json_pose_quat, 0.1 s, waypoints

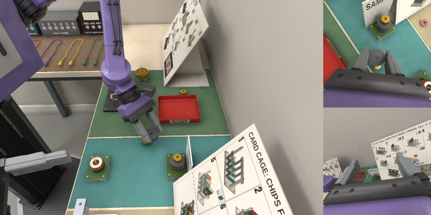R 522 -225 1109, 83 55 -8, 52 -81 -26, 94. L 534 72 869, 55 -26 -79, -43 -90 0, 41. Base. Camera 679 -286 1380, -21 66 -72, 96 29 -2
{"right": {"position": [0.522, -0.225, 1.109], "rotation": [0.280, -0.724, -0.120, -0.619], "gripper": 0.094}, "left": {"position": [0.534, 0.072, 0.869], "rotation": [0.070, 0.923, -0.206, 0.316], "gripper": 0.041}, "base": [0.000, 0.000, 0.000]}

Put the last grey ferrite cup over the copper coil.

{"right": {"position": [0.522, -0.226, 1.109]}, "left": {"position": [0.499, 0.039, 0.881], "rotation": [0.079, 0.917, -0.232, 0.314], "gripper": 0.032}}
